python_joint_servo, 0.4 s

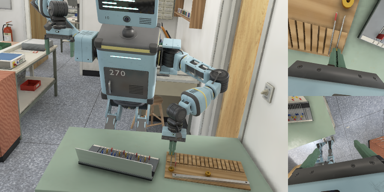R joints 19 134 33 117 137 -86 42, 365 -293 1171, 0 0 -100, 0 -100 0, 110. L joints 105 53 -102 101 -102 71 49, 489 300 774, 1 1 -100, -3 -100 -1, 2. Torso joints 409. Base. Camera 1640 227 1477, -93 -7 -35, -10 99 8
right.servo_j([0.329, 2.332, 0.572, 2.042, 2.397, -1.505, 0.724])
right.gripper.move(0.110)
left.servo_j([1.836, 0.924, -1.786, 1.756, -1.779, 1.236, 0.851])
left.gripper.move(0.002)
torso.move(0.409)
base.move(0.000, 0.000, 0.000)

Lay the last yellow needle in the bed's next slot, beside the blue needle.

left.servo_j([1.855, 0.935, -1.775, 1.774, -1.766, 1.260, 0.853])
left.gripper.move(0.000)
